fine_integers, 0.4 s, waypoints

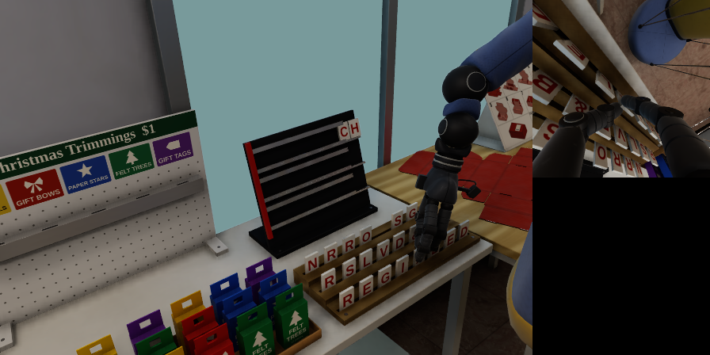R 461 -269 49, 6 33 -94, -63 74 22, 22, tips 0 -9 176, 15 8 176, -15 63 178. Camera 78 490 627, 69 -58 -43, -67 -74 -9
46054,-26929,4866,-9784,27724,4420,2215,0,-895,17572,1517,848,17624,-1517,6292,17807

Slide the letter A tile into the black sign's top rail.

46743,-27415,11810,-9792,27714,4420,752,0,-19,17209,1517,-921,16693,-1517,6262,17808
